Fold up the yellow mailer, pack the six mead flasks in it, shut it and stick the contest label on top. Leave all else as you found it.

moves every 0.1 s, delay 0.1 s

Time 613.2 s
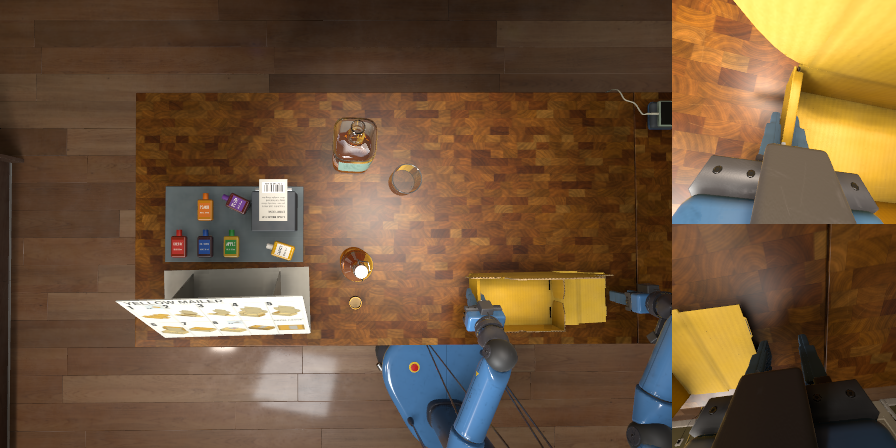C589 R708790205501600500600499505040e691738128 L602790207502586551600496504013e577743101

R494509500
R492505499500500501500 L499503500
R490502500500500504500
R489496501500500515500 L499503500502499501500
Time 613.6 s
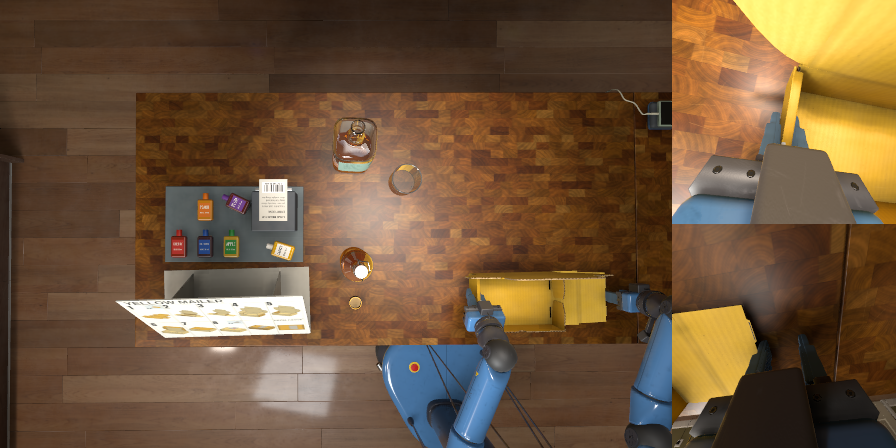C589 R705793205500600500600500505040e690738127 L602790207502586551600496504013e577743101

R488490500499500526500 L500504501502499502500
R484488499499500530500 L502504501502500502500
R480487499499500528500 L502505501502500502500
R478484499499499519500
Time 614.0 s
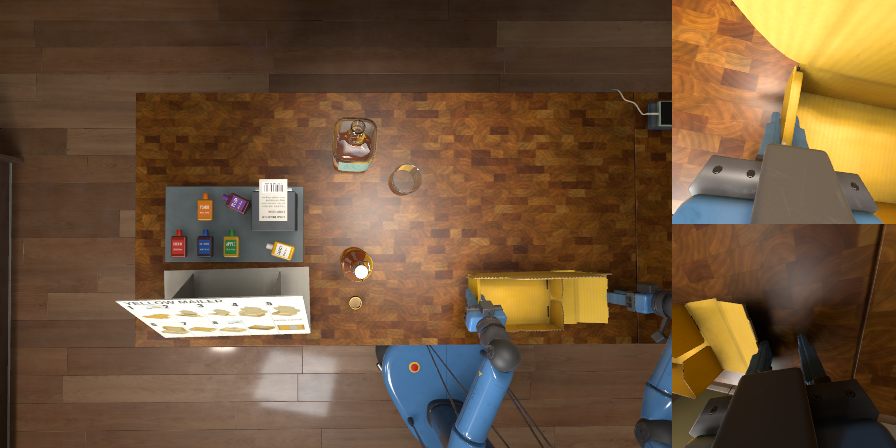C589 R700789205464593498593536504040e694736130 L601790207497586551600500505013e577743101

R477484499500499509500
R475490499500500501500
R476498500500500494500
R485511500500500485500
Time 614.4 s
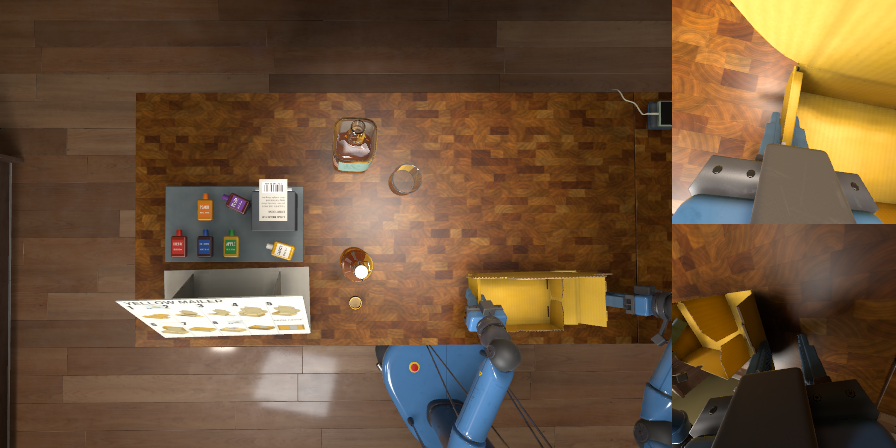C589 R690783204456590498590544504040e694737130 L601790207497586551600501504013e577743102

R494522500501500479500
R498523501501499475500
R498519501501499474500
R496510500501500483500
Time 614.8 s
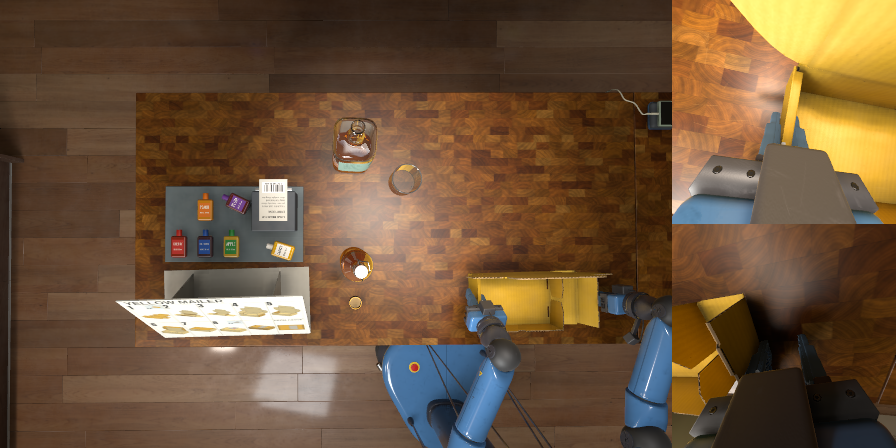C589 R688791204487599500599513505040e688738126 L601790207497586551600501504013e577743102

R493502500500500495500
R493490500499500502500
R492480500499500507500
R485477500499500516500
